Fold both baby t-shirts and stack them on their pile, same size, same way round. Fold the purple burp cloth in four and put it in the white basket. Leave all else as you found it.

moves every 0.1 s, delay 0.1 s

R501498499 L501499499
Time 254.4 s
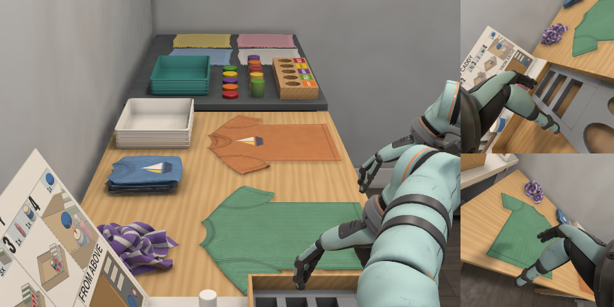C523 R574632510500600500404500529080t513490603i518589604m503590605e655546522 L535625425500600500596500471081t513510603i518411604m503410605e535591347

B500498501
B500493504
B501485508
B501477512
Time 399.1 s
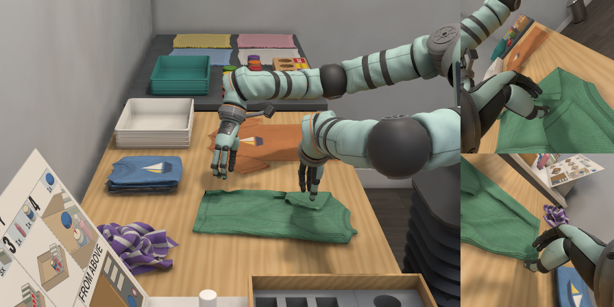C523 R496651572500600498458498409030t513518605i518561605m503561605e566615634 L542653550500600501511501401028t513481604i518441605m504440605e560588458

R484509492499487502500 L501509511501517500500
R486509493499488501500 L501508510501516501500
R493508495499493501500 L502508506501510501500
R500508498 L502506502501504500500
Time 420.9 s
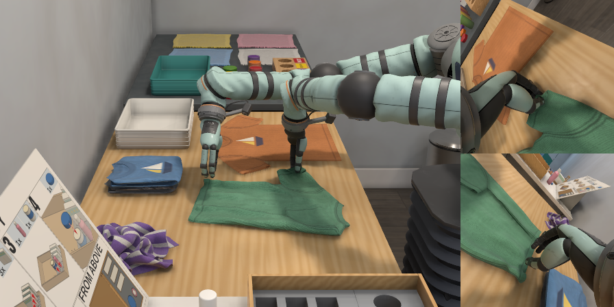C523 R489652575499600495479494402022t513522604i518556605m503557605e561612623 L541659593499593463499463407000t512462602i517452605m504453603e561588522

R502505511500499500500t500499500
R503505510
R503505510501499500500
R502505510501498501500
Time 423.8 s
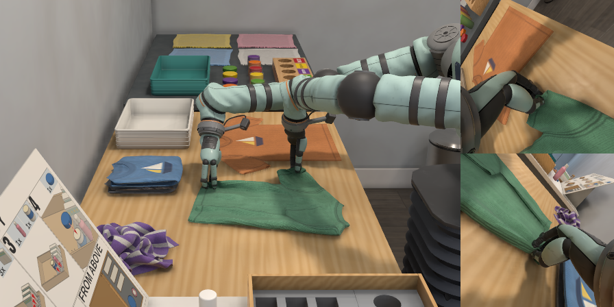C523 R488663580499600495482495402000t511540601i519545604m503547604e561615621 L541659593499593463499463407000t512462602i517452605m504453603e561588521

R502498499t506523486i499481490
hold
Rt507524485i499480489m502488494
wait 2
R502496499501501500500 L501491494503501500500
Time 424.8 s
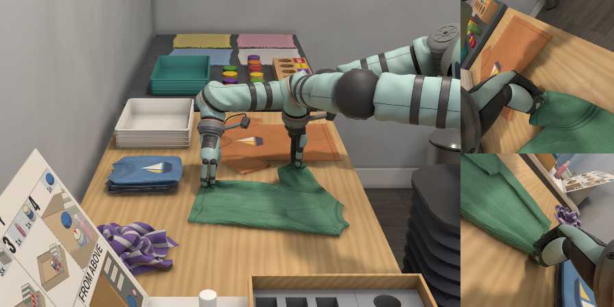C523 R488662580500600498481498402000t510540601i517545604m502547605e561614621 L540654590498595469496469405000t512462602i517452605m504453603e557585514

R502495498503501502500 L499486484506503500500
R502495498503501502500 L499486484506503499500
R502495497503501502500 L498487483506503499500
R502495496503501502500 L498488482506503499500
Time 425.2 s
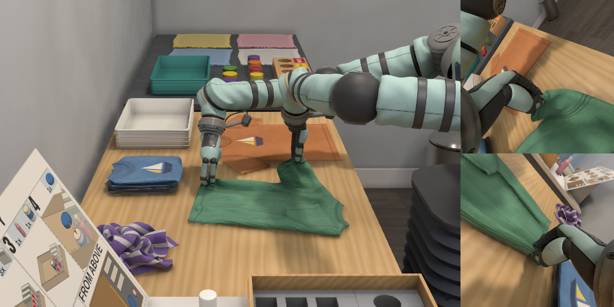C523 R488660579498600503479502402000t510540601i517545604m502547605e561614622 L539648584497598478491478403000t512462602i517452605m504453603e555584502

R501495496502500502500 L498488482506503499500
R501495496503500502500 L498490482507503499500e499503475
R501496496503501501500 L497493480507503499500
R501496496503501501500 L497494479507502499500
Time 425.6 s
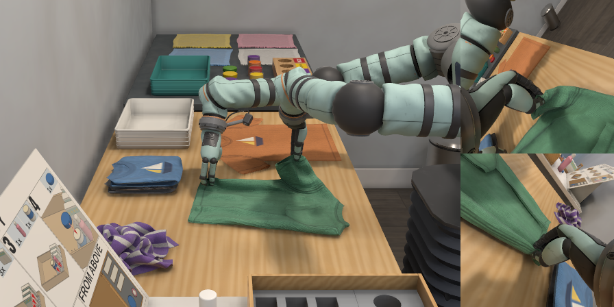C523 R488659578495600507478506403000t510540601i517545604m502547605e561614622 L538644577498599488487488402000t512462602i517452605m504453603e554584490

R502496496504500502500e497495498 L498494479507502498500
R502496496504500502500 L498494479507502498500
R501497496503501502500 L498495479508502499500
R501497496503501502500 L497499480508501499500
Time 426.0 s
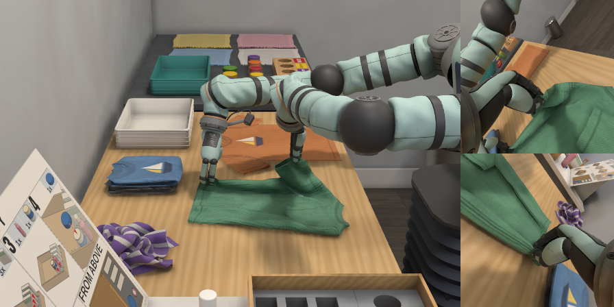C523 R488658576493599512477511403000t510540601i517545604m502547605e561612622 L536642568500600499483499401000t512462602i517452605m504453603e554588478

R501498496504501501500 L497503480507501498500
R501498496504500501500 L498505480507500498500
R501499496504500502500 L498505480507500499500
R501499496503500502500 L497505481507500499500
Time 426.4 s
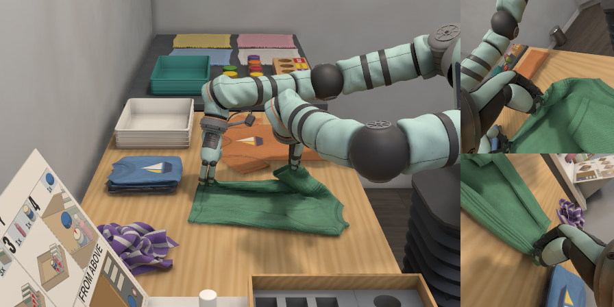C523 R487658575492598518476515404000t510540601i517545604m502547605e560612621 L535643560502599511482511402000t512462602i517452605m504453603e557594466

R501498496503500502500 L498505482507500499500
R501499497503501502500 L498508483507500499500
R501500497503501502500 L498510484506500499500
R502500497503500501500 L498511486506500499500
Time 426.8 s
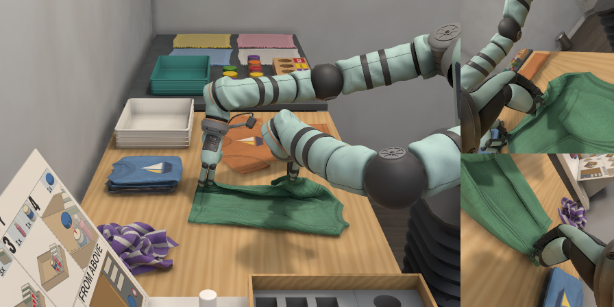C523 R487658573489597523475519405000t510540601i517545604m502547605e560611620 L533646552503598522482522404000t512462602i517452605m504453603e562602458

R502499498503500501500 L498511486506500499500
R501500498503500502500 L499511486506500498500
R501500498503500502500 L499511486506500499500
R501500498503500502500 L499511488505500499500e507513495
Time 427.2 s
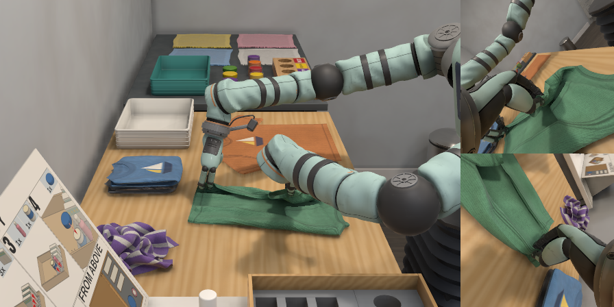C523 R487659572487595527474523406000t510540601i517545604m502547605e560611619 L532651546506595531483531407000t512462602i517452605m504452603e566610453

R501500497503500502500 L499512490504500499500e506512498
R501501498504499501500 L499513491504500499500e507514499
R502500498504499501500 L499511492504500500500e507514500
R502500499 L500506495503500500500e504509501
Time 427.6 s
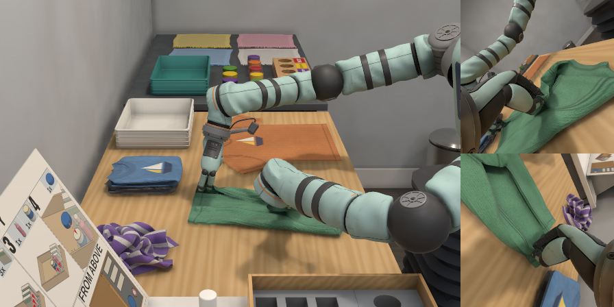C523 R487660571485594532474528407000t510540601i517545604m502547605e559611617 L531657541507592538483538409000t512462602i517452605m503452603e570615451

hold
Lm500509496
L502499501
hold
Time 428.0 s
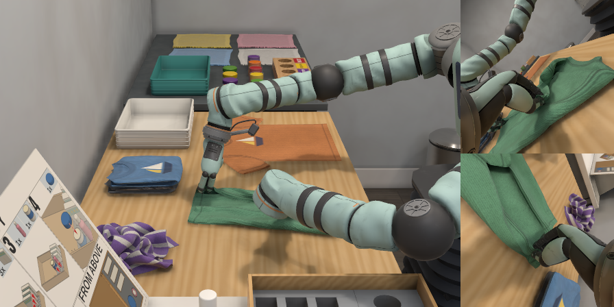C523 R487660571484593534475529408000t510540601i517545604m502547605e559611617 L531659540507591540483541410000t512462602i517452605m503452603e571617450

Li500522489
hold
R501498502 L500499501
Lt506474484
L501498501
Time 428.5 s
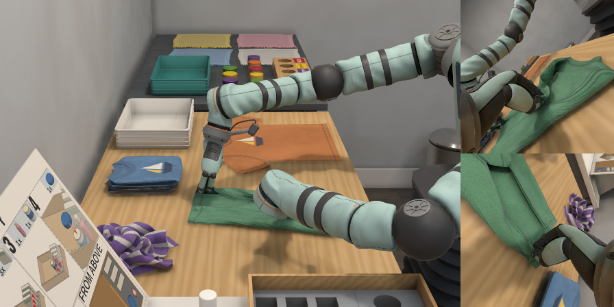C523 R487660571484593534475529408000t510540601i517545604m502547605e559611617 L531659540507591540483541410000t511462602i517452605m502453603e571617450

hold
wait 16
R502498501 L502498501
R502498502t506520489i499483491m502490495 L502498502t505478488i499518491m502507497
R502498502t504505498i500494497m501497498 L501497503t503493497i500508497m502501500
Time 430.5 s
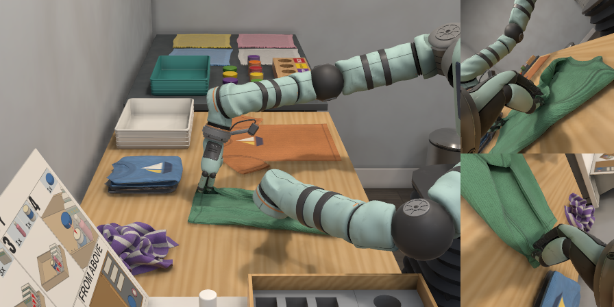C523 R487660571484593534474529408000t510540601i517545604m502547605e559611617 L531659540507591540483541410000t511462602i517452605m502453603e571617450

R502498502t502492503i500502500m501501500 L501497503t501507502i500498500m501497501
R502498502t502482504i499510501m500508500 L502498503t500516503i499490501m500491502
R502497502t502485504i499505501m500504500 L502498503t501513503i499494501m500496501
R502497502t501486502i500509501m500508501 L501497502t501513502i499491501m500493501
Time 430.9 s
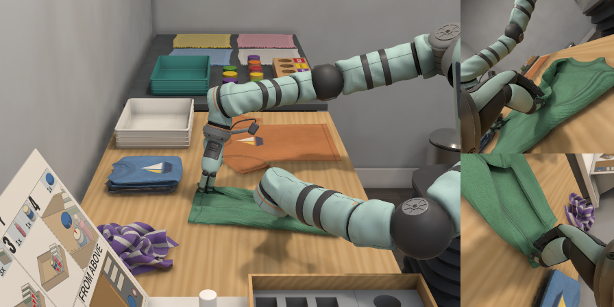C523 R487660572484593534474529408003t512534603i518549605m504550605e559611618 L531659541507591540483541410005t512467603i518451605m504449605e571617451

Rt500491500i500508500m500507500 L501497502t500509500i500493500m500494500
R502498499m500506500 L501498500t500506500i500495500
R502497496t500497500i500503500 L501498497
R503494491t500499500 L501494493t500501500
